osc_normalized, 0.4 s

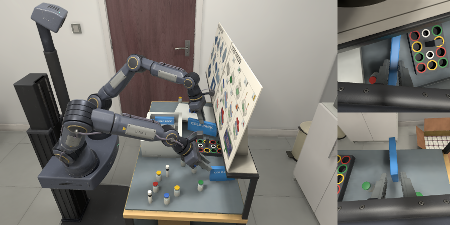R 658 -253 96, 70 8 -71, 11 -99 -1, 27. L 654 59 107, 29 -11 -95, -36 -93 0, 17. Base. Camera 559 -954 774, -7 85 -52, 100 7 -2

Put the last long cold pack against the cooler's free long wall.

[0.000, 0.000, 0.000, 0.000, 0.000, 0.000, 0.51, -0.174, -0.077, 0.478, 0.001, 0.002, -0.384, 1.00, 0.000, 0.000, 0.000]
